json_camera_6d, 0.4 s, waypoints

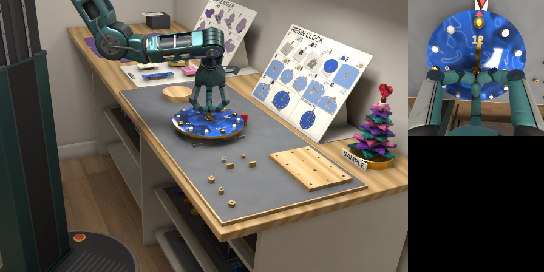R 15 -75 1377, -3 89 45, -1 45 -89, 7, tips 0 -11 136, 10 6 135, -10 6 135. Base. Camera 1467, 4 -89 -45
{"arm": {"position": [0.015, -0.075, 1.377], "rotation": [0.999, 0.037, 0.002, -0.015, 0.453, -0.892], "gripper": 0.007, "thumb": [0.000, -0.011, 0.136], "index": [0.010, 0.006, 0.135], "middle": [-0.010, 0.006, 0.135]}, "base": [0.000, 0.000, 0.000]}

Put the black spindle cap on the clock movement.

{"arm": {"position": [0.015, -0.064, 1.382], "rotation": [0.999, 0.038, 0.002, -0.015, 0.453, -0.892], "gripper": 0.000, "thumb": [0.000, -0.001, 0.128], "index": [-0.003, -0.002, 0.124], "middle": [0.003, -0.002, 0.125]}, "base": [0.000, 0.000, 0.000]}
